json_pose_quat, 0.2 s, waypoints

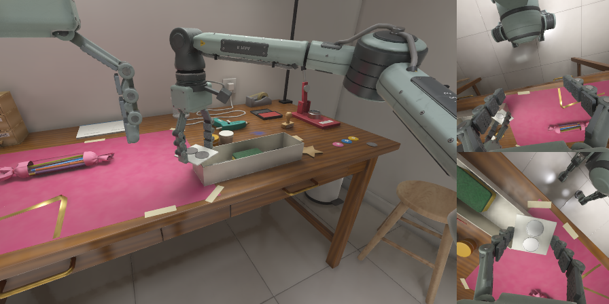R 627 -181 106, 0 0 -100, -48 88 0, 79. L 407 23 252, 0 0 -100, 0 100 0, 116. Camera 150 -40 358, 80 -39 -47, -44 -90 0
{"right": {"position": [0.627, -0.181, 0.106], "rotation": [0.001, -0.246, 0.969, 0.000], "gripper": 0.079}, "left": {"position": [0.407, 0.023, 0.252], "rotation": [0.000, 0.000, -1.000, 0.001], "gripper": 0.116}}

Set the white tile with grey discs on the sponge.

{"right": {"position": [0.636, -0.228, 0.101], "rotation": [-0.001, -0.182, 0.983, -0.001], "gripper": 0.072}}
